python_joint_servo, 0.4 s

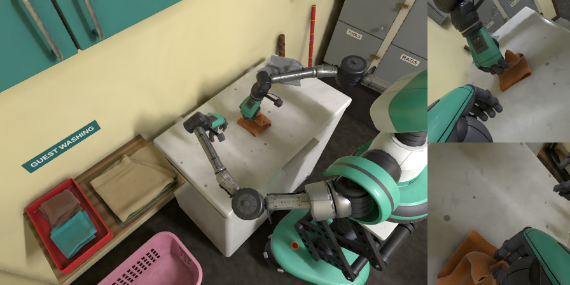R joints 97 2 -97 57 94 -71 -34, 560 60 927, 11 -43 -89, 8 90 -43, 0, tips 14 47 121, 21 61 127, 2 56 125, -13 50 121, -27 51 109. L joints 70 52 -51 73 104 -82 -64, 567 275 978, 6 -4 -100, -20 98 -5, 54, tips 15 -12 124, 21 -82 125, 4 -82 125, -12 -82 122, -28 -85 109. Torso joints 260. Base. Camera 39 695 1906, 45 -34 -83, -65 -76 -4
right.servo_j([1.686, 0.034, -1.693, 1.001, 1.641, -1.231, -0.599])
right.gripper.move(0.000)
right.move_thumb(0.014, 0.047, 0.121)
right.move_index(0.021, 0.061, 0.127)
right.move_middle(0.002, 0.056, 0.125)
right.move_ring(-0.013, 0.050, 0.121)
right.move_little(-0.027, 0.051, 0.109)
left.servo_j([1.230, 0.901, -0.890, 1.268, 1.814, -1.430, -1.123])
left.gripper.move(0.054)
left.move_thumb(0.015, -0.012, 0.124)
left.move_index(0.021, -0.082, 0.125)
left.move_middle(0.004, -0.082, 0.125)
left.move_ring(-0.012, -0.082, 0.122)
left.move_little(-0.028, -0.085, 0.109)
torso.move(0.260)
base.move(0.000, 0.000, 0.000)

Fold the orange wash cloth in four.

right.servo_j([1.657, -0.065, -1.714, 0.884, 1.620, -1.247, -0.610])
right.move_thumb(0.021, 0.078, 0.101)
right.move_index(0.020, 0.031, 0.113)
right.move_middle(0.004, 0.043, 0.119)
left.servo_j([1.230, 0.900, -0.891, 1.269, 1.813, -1.429, -1.121])
left.gripper.move(0.055)
